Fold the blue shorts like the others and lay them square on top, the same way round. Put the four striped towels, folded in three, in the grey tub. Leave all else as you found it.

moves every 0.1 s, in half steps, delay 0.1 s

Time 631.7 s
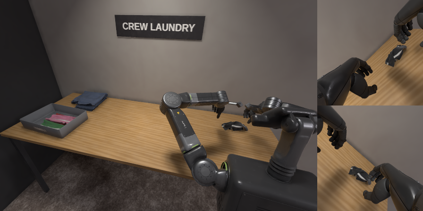C530 R649636443502599514513486598038t514521624i521573625m504573626r488574621l472576609e706598362 L607636456506599513458514411037t515479624i521427625m504427625r488427622l472425610e516589405

hold
hold
R507500504 L507502501
R515504510499500502500 L512508505500498500500
R524510518497500500500 L519514511499496502500
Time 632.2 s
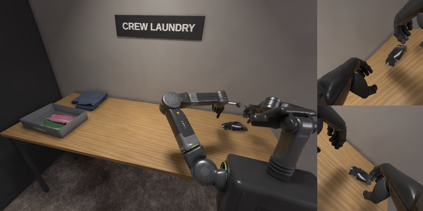C530 R649636444502599514513486598038t514521624i521573625m504573626r488574621l472576609e706598362 L607636456506599513458514411037t515479624i521427625m504427625r488427622l472425610e517589406

R531514525497500500500 L525520514499496502500
R539516531494500500500 L532526518497494500500
R547520538494500500500 L537530522497494500500
R548520542494500500500 L540532524499494502500
R548522542494500500500 L540532524499492502500
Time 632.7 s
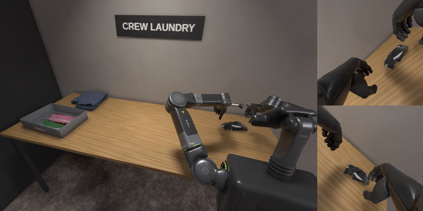C530 R658640451501600509513490599038t514521624i521573625m504573626r488574621l472576609e707602363 L614642461505599511461512409037t515479624i521427625m504427625r488427622l472425610e526590410

R545520539496500502500 L538530523498492499500
R545520539496500502500 L536530523498494499500e552512516
R547520541494500500500 L537530524499494502500
R547522541 L540530524499494502500
R547522541496500499500 L538534523497492500500
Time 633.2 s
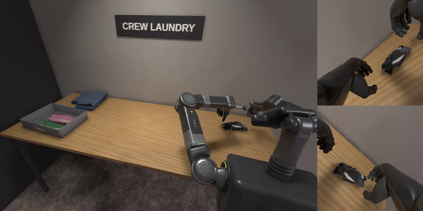C530 R670646462500600504513496599038t514521624i521573625m504573626r488574621l472576609e705608367 L624651468503600509467509406037t515479624i521427625m504427625r488427622l472425610e539593414

R547520541494500500500 L537532524498492499500
R539516534 L533526520500494500500
R532514528497500500500 L527520515500496500500
R523510520 L519514511500496500500
R518506513 L512508508
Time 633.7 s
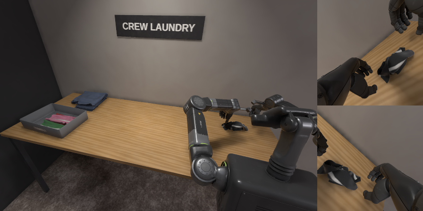C530 R682652472500600499512501599038t514521624i521573625m504573626r488574621l472576609e700613373 L633659474502600507472507404037t515479624i521427625m504427625r488427622l472425610e552599417

R509502505500502500500 L506504502
L501500498500500500500
R498496499500500500500 L498498499
hold
hold
